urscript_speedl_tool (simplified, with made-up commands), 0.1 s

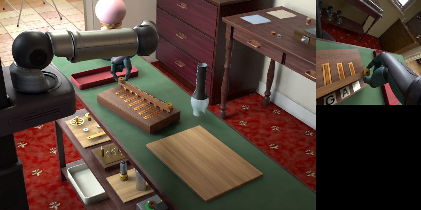R -136 857 1663, 2 100 -1, -100 2 5, 10, tips 13 29 124, 16 64 125, 7 44 69, -10 41 61, -21 40 55. Base. Camera 940, 1 51 86, 100 -2 0

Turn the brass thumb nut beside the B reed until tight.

speedl(in_tool([0.000, 0.000, 0.000, 0.01, 0.04, 1.75]), a=5)
rq_move(255)
set_thumb([0.000, 0.000, 0.000])
set_index([0.000, 0.000, 0.000])
set_middle([0.000, 0.000, -0.010])
set_ring([0.001, 0.005, -0.014])
set_little([-0.008, 0.001, -0.015])
set_base([0.000, 0.000, 0.00])
